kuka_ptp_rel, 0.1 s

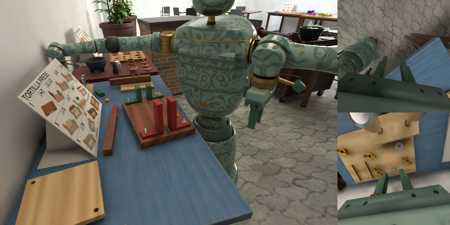R joints 98 67 -81 39 -130 110 155, 497 -682 54, 0 0 -100, 63 78 0, 32. L joints 118 68 -91 122 141 -120 -1, 443 304 143, 0 0 -100, 99 -11 0, 36. Torso joints 201. Base. Camera 1004 378 483, -70 -50 -51, -57 82 -3

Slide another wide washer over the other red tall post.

R: PTP_REL {A1 -1.63, A2 -0.49, A3 0.59, A4 -0.85, A5 1.09, A6 -1.61, A7 0.41}
L: PTP_REL {A1 0.00, A2 -0.06, A3 -0.01, A4 -0.04, A5 0.01, A6 -0.01, A7 0.03}
